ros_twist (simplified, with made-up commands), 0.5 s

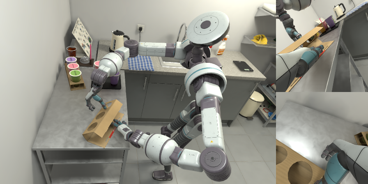R 687 175 997, -47 13 -87, 84 -24 -49, 85, tips 21 5 153, 30 111 155, 6 111 154. L 502 310 876, 19 -18 -96, -64 72 -26, 28, tips 73 -128 92, 38 -177 119, 6 -176 140. Base. Camera 502 1147 1978, -6 -77 -63, -99 -4 14

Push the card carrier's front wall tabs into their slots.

right_twist: {linear: {x: -0.045, y: 0.012, z: -0.033}, angular: {x: -0.02, y: -0.07, z: 0.00}}
right_gripper: {position: 0.086}
right_thumb: {thumb_x: 0.000, thumb_y: 0.000, thumb_z: 0.000}
right_index: {index_x: 0.000, index_y: 0.000, index_z: 0.000}
right_middle: {middle_x: 0.000, middle_y: 0.000, middle_z: 0.000}
left_twist: {linear: {x: -0.074, y: 0.041, z: 0.049}, angular: {x: 0.12, y: 0.08, z: -0.49}}
left_gripper: {position: 0.035}
left_thumb: {thumb_x: 0.000, thumb_y: 0.000, thumb_z: 0.000}
left_index: {index_x: 0.000, index_y: 0.000, index_z: 0.000}
left_middle: {middle_x: 0.000, middle_y: -0.023, middle_z: -0.024}
cmd_vel: {linear: {x: 0.000, y: 0.000}, angular: {z: 0.000}}
